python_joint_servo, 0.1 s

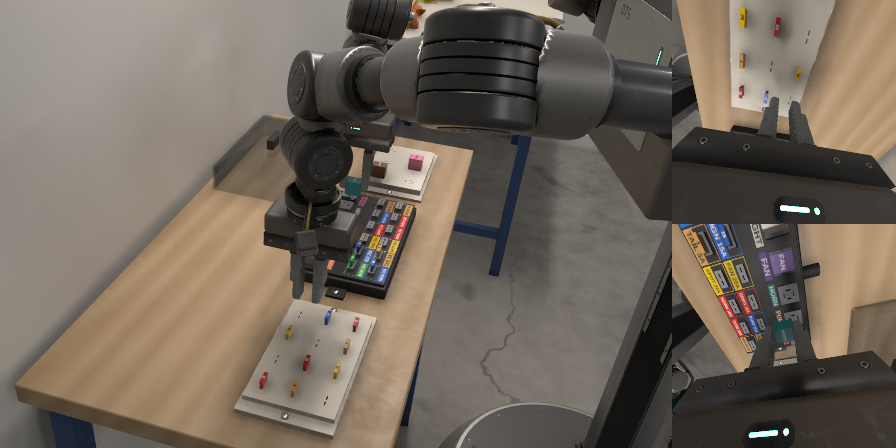R joints 104 9 -112 99 -68 10 105, 498 -73 88, -1 0 -100, 97 -26 -1, 25. L joints 103 22 -120 92 -65 12 54, 561 204 69, 0 0 -100, 96 -26 0, 16. Torso joints 712. Camera 551 938 639, -2 -85 -53, -100 -1 7
right.servo_j([1.807, 0.149, -1.963, 1.737, -1.186, 0.179, 1.838])
right.gripper.move(0.025)
left.servo_j([1.799, 0.384, -2.088, 1.599, -1.135, 0.202, 0.937])
left.gripper.move(0.016)
torso.move(0.712)

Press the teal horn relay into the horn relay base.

right.servo_j([1.786, 0.084, -1.970, 1.616, -1.181, 0.196, 1.792])
right.gripper.move(0.000)
left.servo_j([1.776, 0.404, -2.116, 1.525, -1.118, 0.207, 0.850])
